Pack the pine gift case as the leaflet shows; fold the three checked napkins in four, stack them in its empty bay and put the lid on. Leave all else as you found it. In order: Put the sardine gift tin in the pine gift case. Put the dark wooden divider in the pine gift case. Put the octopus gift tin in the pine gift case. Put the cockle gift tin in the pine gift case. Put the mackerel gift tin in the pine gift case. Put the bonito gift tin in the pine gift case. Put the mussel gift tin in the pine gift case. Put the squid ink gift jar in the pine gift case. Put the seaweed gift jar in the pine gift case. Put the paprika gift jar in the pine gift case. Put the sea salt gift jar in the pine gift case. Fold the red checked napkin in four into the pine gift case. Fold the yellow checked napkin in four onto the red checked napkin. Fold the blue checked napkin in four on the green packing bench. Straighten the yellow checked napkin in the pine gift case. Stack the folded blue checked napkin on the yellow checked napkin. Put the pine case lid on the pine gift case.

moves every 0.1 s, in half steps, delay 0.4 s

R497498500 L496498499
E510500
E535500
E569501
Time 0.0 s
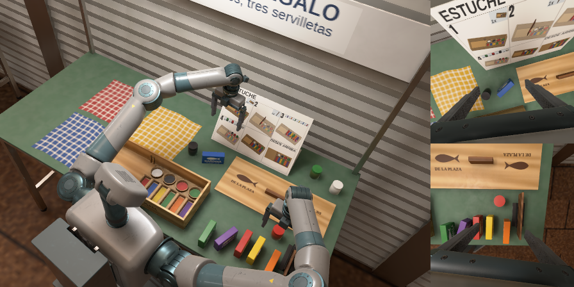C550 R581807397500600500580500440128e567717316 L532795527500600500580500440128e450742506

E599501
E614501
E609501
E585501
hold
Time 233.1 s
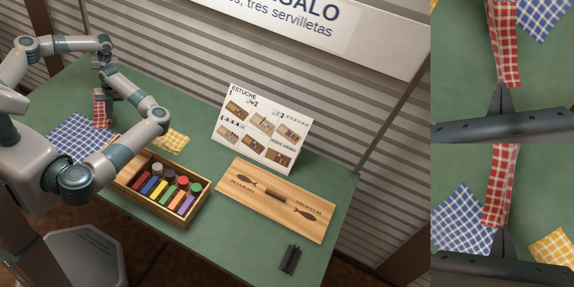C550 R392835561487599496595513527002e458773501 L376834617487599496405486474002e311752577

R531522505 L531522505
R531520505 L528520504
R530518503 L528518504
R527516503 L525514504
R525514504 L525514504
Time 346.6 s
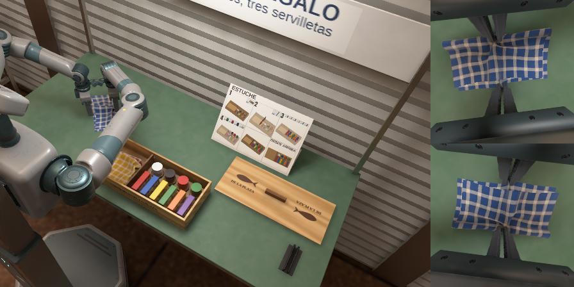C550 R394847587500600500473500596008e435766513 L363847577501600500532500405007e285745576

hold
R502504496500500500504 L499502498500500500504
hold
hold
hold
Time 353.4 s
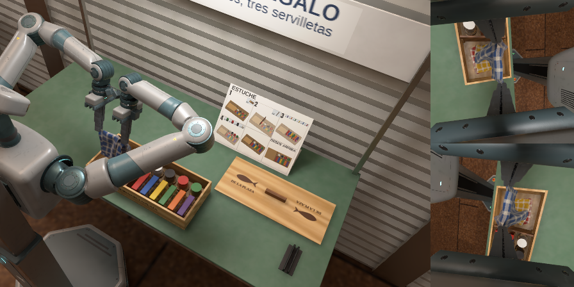C550 R427790485485595473546531583002e499730448 L397790501485595473459469414002e335715562

L497500499
hold
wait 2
R496498498
R495498491 L496498493
R494498485498502501500 L495498487497500502500
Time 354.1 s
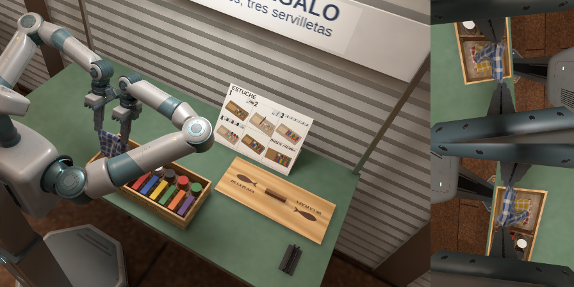C550 R426790486485595473546531583002e499730448 L397790501485595473459469414002e334715562

R492498475495502503500 L493498476494502501500
R492498463493502504500 L491498466490502503500
R489500451489504504500 L491498454489504504500
R487498438487504505500e510506473 L490498443488504507500
R484498426483506507500e513510467 L487498431484506509500e536516490
R484498417483506510500e515512459 L487500422483506510500
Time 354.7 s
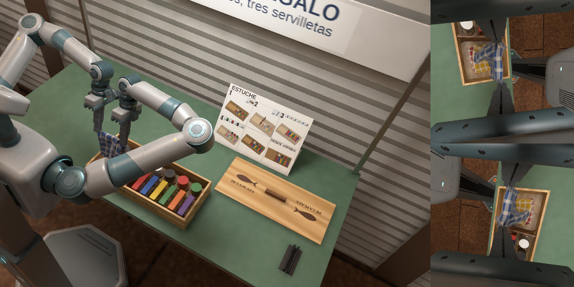C550 R426790483485595472546532583002e500730447 L397790499485594471459467415002e335716562

R482498411481506511500e518518455 L485500416481506511500
R481500409479506512500e518520452 L486500413481506511500
R481502409479506512500 L485500416481506511500
R481504413479506512500 L486502418481506511500
R486508420481506511500 L489508425481506511500
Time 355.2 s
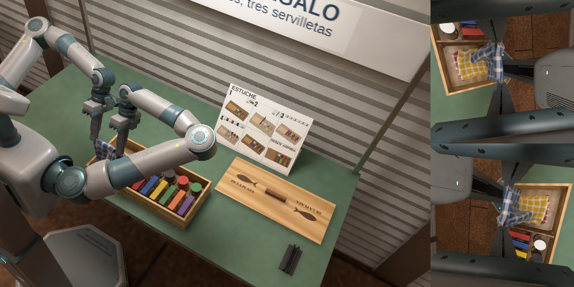C550 R424790469479591463547542578002e502731441 L395790486478590463458457420002e340718561

R488514428483504510500 L490514432483504510500
R490522436484504512500 L492524440483504510500
R492530442486502511500 L493530444484502509500e537550492
R493536448484502509500 L496538449484502509500e535554493
R495540456488502507500 L496542458488502507500
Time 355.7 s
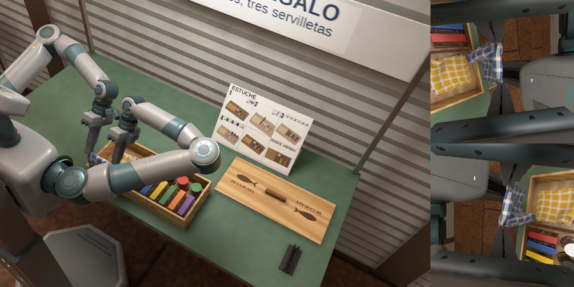C550 R421792452470583453546556569002e506736431 L393791469469583453459444428002e350724558

R497546472491502505500 L498546473491500505500
R500548488 L499548491
R500550504500500500500 L501550506499500498500
R500548516505500497500 L500550516502500496500
R497542527508498493500e497510530 L496544525506500494500
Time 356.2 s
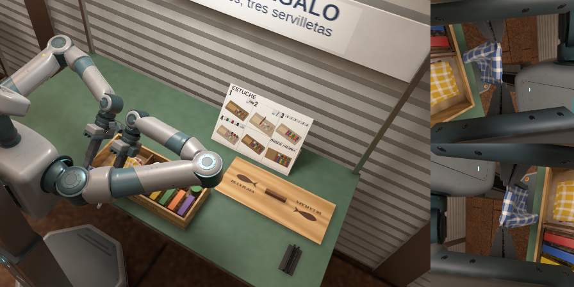C550 R420798441464576445543565562002e508744424 L393797459464576446461435435002e358734556

R494534534509498492500e497500534 L493534532510498494500
R491526540511498491500 L487526538512498493500e478480510
R487520545512498493500 L485520541514496492500e471476515
R487516545514496492500 L485516541513498490500e468476517
R488514547514496492500 L486514543513496490500e469478514
